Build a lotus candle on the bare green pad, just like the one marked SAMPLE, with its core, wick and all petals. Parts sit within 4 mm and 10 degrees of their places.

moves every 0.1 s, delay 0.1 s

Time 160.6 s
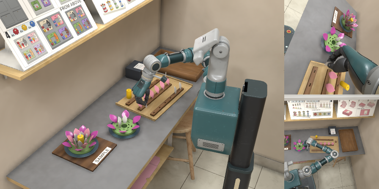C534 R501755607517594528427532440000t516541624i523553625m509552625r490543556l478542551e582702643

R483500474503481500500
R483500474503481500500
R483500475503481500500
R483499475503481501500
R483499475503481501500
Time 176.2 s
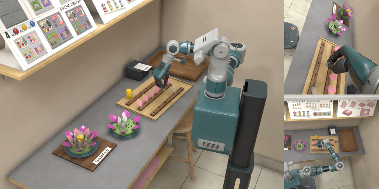C534 R527750638515597521423525441000t515540624i523551625m506552625r490543556l478542551e618697633

R486499478502480500500t502519492
R486499478502480500500
R486499477502480500500
R486500478502480500500
R486500478502480500500
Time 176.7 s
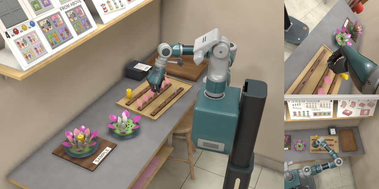C534 R519750628507596528449527419000t515540624i523551625m506552625r490543556l478542551e608699638

R486500478502480500500
R486499478502480501500
R487499478502480501500
R487499478502481501500
R486500478502481501500
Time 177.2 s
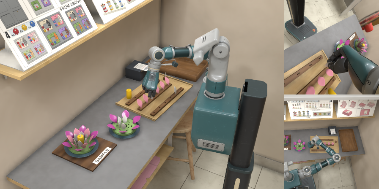C534 R511750617495595532480530407000t515540624i523551625m506552625r490543556l478542551e595701642

R486500478501480501500
R487499478501480501500
R487499479502480501500e474501502
R487500479502480502500e475498501
R486500479501480502500e475499500
